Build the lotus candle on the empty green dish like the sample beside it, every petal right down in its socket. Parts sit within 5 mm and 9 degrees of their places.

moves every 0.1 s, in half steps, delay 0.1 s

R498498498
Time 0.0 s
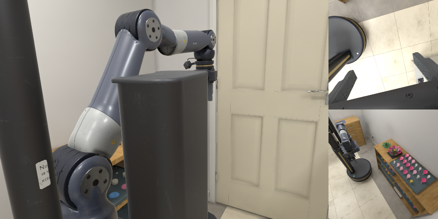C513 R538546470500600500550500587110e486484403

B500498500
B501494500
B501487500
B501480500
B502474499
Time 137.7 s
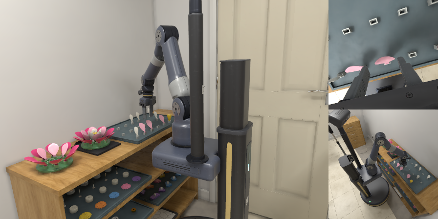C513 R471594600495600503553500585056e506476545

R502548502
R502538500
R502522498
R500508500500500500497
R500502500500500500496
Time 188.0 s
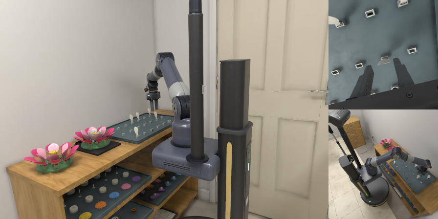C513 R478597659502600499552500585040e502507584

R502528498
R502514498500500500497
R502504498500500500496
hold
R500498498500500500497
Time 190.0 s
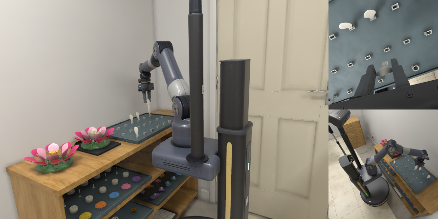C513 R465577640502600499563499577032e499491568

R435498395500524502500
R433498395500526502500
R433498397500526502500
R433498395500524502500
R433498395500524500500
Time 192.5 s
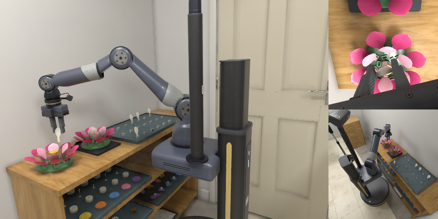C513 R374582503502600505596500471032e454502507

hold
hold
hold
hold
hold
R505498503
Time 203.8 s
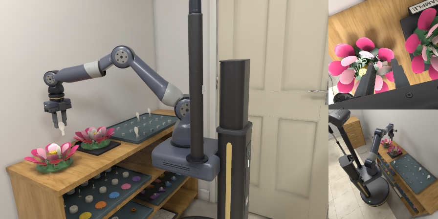C513 R371578513497600503557499582031e455500513

R472524440
R484518462500500502500
R493510481
hold
hold
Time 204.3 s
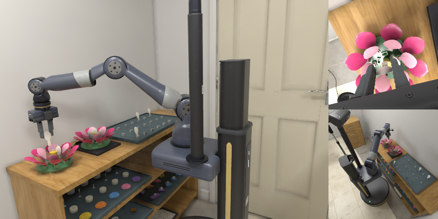C513 R363584498496600503558499582031e448510505

hold
hold
hold
R505496503
hold
hold
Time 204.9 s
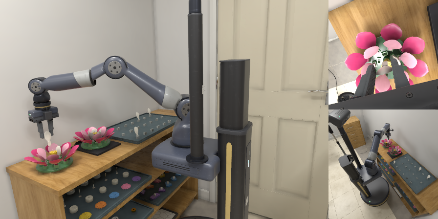C513 R363583498496600503558500582031e449509506

R502498502
hold
R502502502
R502526500498502500500
R500552500496504501500
R500562500
R502558502
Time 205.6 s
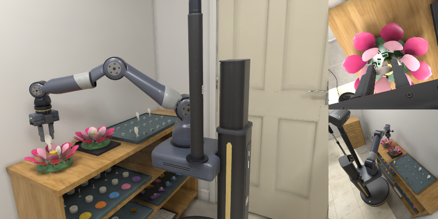C513 R363590498496600502559501581031e448511506

R502540502500500500500
R502522502
R502512500
R504512499
R502514502
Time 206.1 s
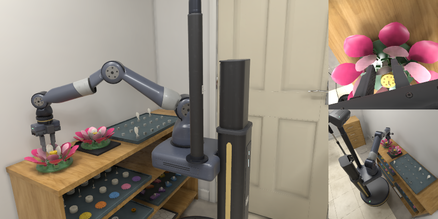C513 R363600498496600502559501581031e445514506

R502514502
R502514500
R504512499
R504508499
hold
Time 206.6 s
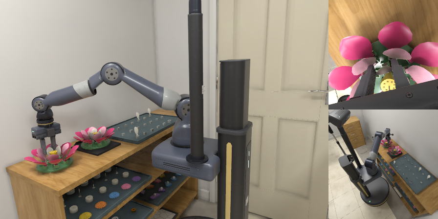C513 R363603498496600502559501581031e445516506

hold
R502502502
R502498502500500500504
hold
R502494502
R502478502
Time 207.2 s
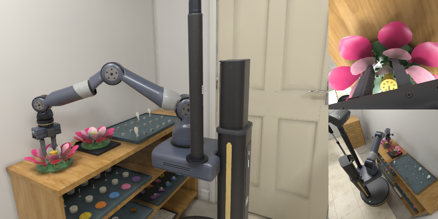C513 R363603498496600502559501581035e445516506

R502462502
R502452500
R502448502
R508450511
R514458524500500500505
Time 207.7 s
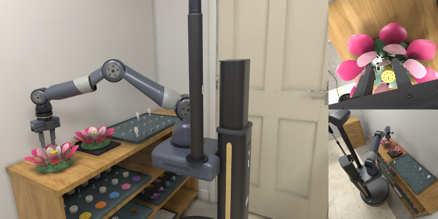C513 R363594498496600502559501581035e447512506

R526468547
R537480567
R547488590
R555494607500498498500
R560496612
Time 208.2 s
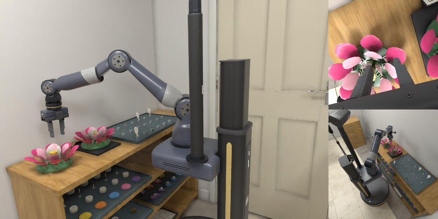C513 R371587513496600502559501581040e454502513

R560498612
R558498612500498498500
R559498616
R558498614
R558498610
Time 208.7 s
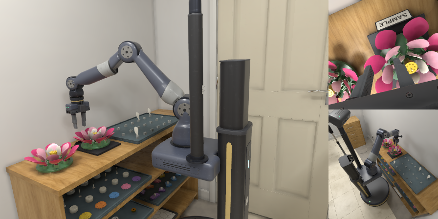C513 R387587545497600501558501582040e464493527

R560498614500498498500
R558498612
R558498612
R560498612
R560498614500498498500
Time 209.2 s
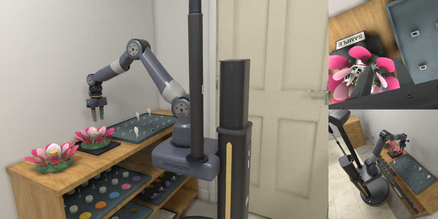C513 R402587575498600500557501582040e471490541

R558500614
R558500614
R558498612
R558498612502498498500
R558498610
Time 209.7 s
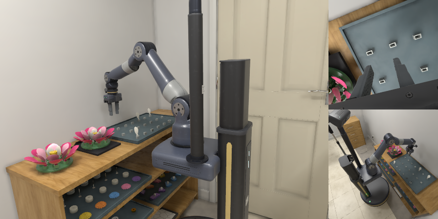C513 R419587606499600499556501583040e478494556

R558500610
R558500614500498500500
R558502612500498498500
R556506609
R552512597
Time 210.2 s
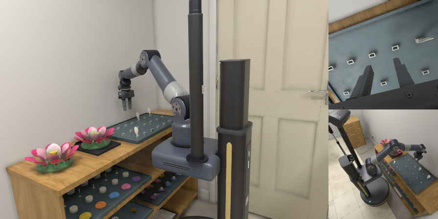C513 R436587640501600499554500584040e483508576

R546518584
R532518564500498500500
R520514539
R511508517502500500500
hold
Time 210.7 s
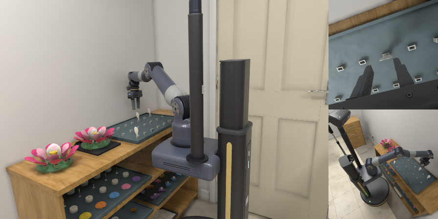C513 R445591658501600498554501584040e486520585

hold
hold
hold
hold
R499498496
hold
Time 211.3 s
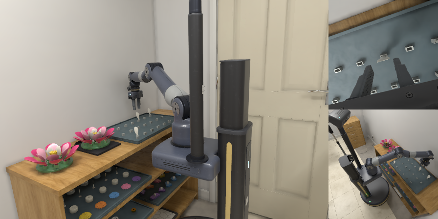C513 R446592658501600499554500584040e486520586

hold
hold
R500522498500498500500
R498544498500494498500
R500552498
R500542498
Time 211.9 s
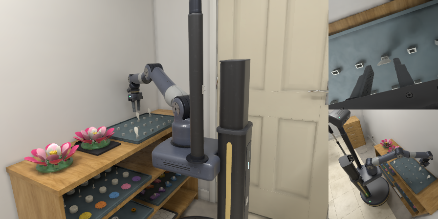C513 R445597658502600499552500585040e485522586

R502528498
R502512500500500502497
R502504500
hold
R500498498500500500497
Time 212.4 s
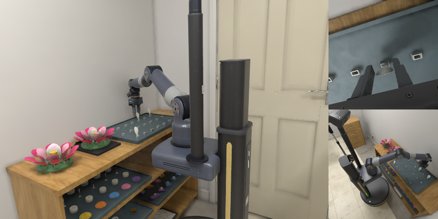C513 R445604658502600499552500586037e485524587

hold
R502498498500500500497
hold
R502498498500500500497
hold
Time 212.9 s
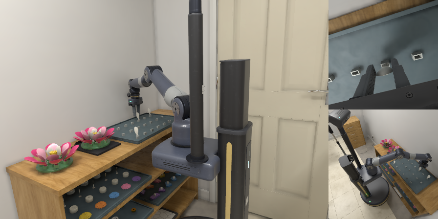C513 R445604658502600499552500586032e484525587

hold
R502496498
R502484498
R502468500
R500446500
R500428498
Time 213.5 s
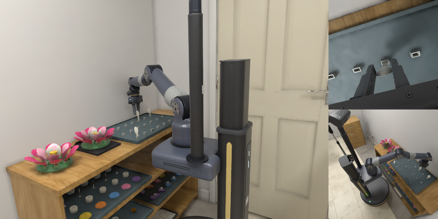C513 R445599658502600499552500586031e485523587

R496414486
R490410475500498500500
R480428452500492500500
R471452432500488500500
R459476409500482500500
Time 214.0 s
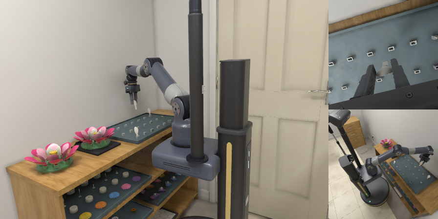C513 R442579651502600499548500588031e485513581

R451488392500478502500
R450494386500478502500
R450496388500478502500
R450498388500478502500
R450498386500478502500
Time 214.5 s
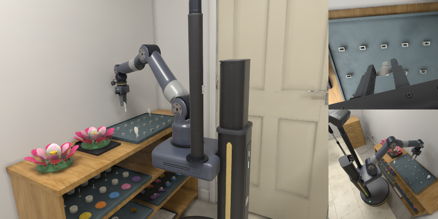C513 R428577622501600500530500595031e482496563

R450498388500478502500
R450500388498478500500
R450498386498478500500
R450498390500478502500
R450498390500478502500
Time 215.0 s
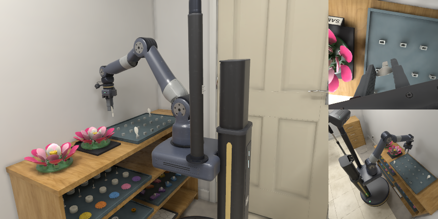C513 R413577591500600500509500600031e479488547

R450498388498478502500
R450498388498478502500
R450498388498478502500
R450500390498478502500
R448500389498478502500
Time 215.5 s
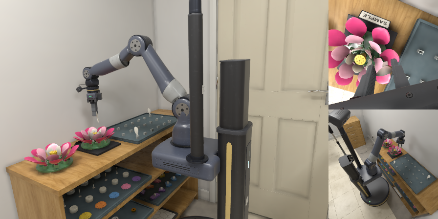C513 R398577561498600500488500599031e474487534

R448498389500478502500
R450498390500478502500
R450498388498478502500
R450498388498478502500
R450498388498478502500
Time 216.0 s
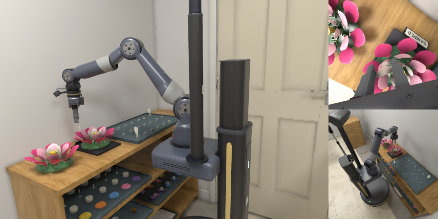C513 R382577527497600499466499594031e464491520

R450500388498478502500
R450502390498478502500
R450506390498478500500
R456516402498478500500
R462524415498480502500
